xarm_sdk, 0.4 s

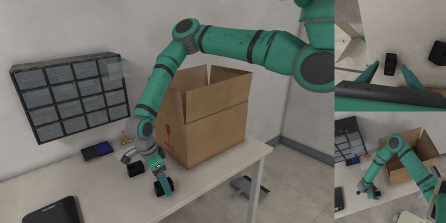R 55 450 33, 13 -18 -97, 80 60 0, 84. Camera -505 265 603, 88 23 -41, 22 -97 -7
arm.set_servo_cartesian([55.2, 450.3, 32.8, -179.8, 13.0, 126.7])
arm.set_gripper_position(555)

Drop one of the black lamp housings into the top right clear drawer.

arm.set_servo_cartesian([55.5, 449.6, 26.9, -179.9, 12.9, 126.9])
